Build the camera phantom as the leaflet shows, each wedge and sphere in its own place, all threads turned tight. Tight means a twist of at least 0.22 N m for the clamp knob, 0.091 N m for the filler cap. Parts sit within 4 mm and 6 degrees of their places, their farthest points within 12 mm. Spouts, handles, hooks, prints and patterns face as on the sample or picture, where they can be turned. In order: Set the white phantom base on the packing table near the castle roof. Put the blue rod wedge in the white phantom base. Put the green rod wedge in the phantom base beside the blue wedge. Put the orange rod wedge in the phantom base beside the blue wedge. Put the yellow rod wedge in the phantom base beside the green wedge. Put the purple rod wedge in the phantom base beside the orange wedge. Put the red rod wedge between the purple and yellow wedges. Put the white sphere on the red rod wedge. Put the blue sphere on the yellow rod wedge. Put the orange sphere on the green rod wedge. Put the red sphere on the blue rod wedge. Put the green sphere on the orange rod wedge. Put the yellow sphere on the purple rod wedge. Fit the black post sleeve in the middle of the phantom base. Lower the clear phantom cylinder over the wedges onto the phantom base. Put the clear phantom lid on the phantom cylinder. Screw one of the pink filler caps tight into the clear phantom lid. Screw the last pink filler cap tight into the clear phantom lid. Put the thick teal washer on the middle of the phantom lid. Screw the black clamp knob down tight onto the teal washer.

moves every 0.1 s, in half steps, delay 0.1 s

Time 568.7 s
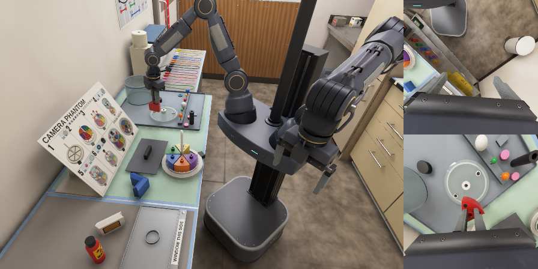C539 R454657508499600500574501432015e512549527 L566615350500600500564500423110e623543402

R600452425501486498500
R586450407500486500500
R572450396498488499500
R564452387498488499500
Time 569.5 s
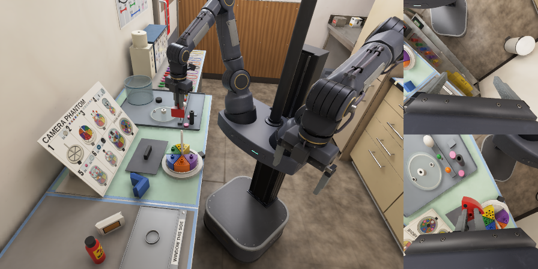C539 R483639467499600500585501447015e523544525 L566615350500600500564500423110e623543402

R555456389498488499500
R548468401500488500500e445514453
R539486419500490500500e448516453
R532514439498490499500
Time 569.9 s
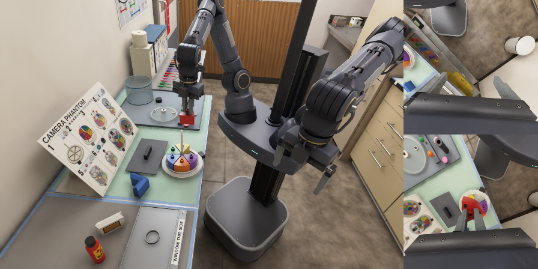C539 R493631444499600501589501454015e513546517 L566616350500600500564500423110e623543402

R523540457498490499500
R513572477500490500500
R506594492500490500500
R502592501498492499500
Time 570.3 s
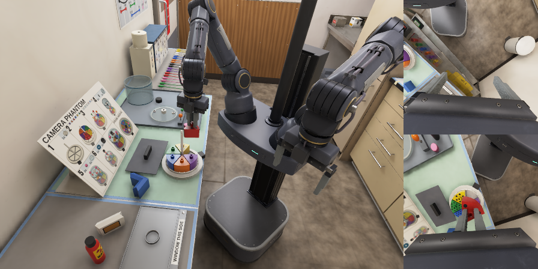C539 R497643435500600501592501461015e504550507 L566615350500600500564500423110e623543402

R502576504497494500500
R502552504499496502500
R502530501
R500512500
